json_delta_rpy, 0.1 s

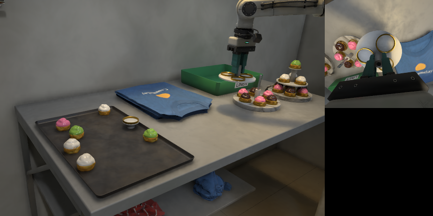R 621 -302 170, 0 0 -100, 40 92 0, 20. Base. Camera 196 718 410, 57 -74 -36, -78 -62 5

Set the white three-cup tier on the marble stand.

{"arm": {"position": {"x": -6.4, "y": -27.5, "z": 3.8}, "rotation": {"roll": 0.1, "pitch": 0.0, "yaw": 0.7}, "grip": 0.13}}
